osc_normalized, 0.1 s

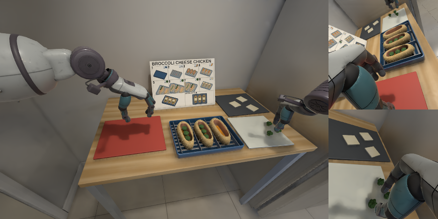R 578 -602 945, -1 0 -100, 77 -64 0, 14, tips 22 34 153, 23 82 155, 9 54 92. L 639 35 1029, -1 1 -100, -29 96 1, 67, tips 22 -14 153, 30 -101 155, 6 -102 155. Base. Camera 232 -12 1367, 78 -11 -61, -14 -99 0

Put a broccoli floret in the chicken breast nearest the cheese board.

[0.006, 0.003, -0.057, 0.002, 0.001, -0.013, 0.75, 0.001, -0.007, 0.000, 0.006, 0.006, 0.001, 0.000, 0.000, 0.000, 0.000, 0.000, 0.000, 0.000, 0.000, 0.000, -0.14, 0.000, 0.000, 0.000, 0.000, 0.000, 0.000, 0.000, 0.000, 0.000, 0.000, 0.000, 0.000]
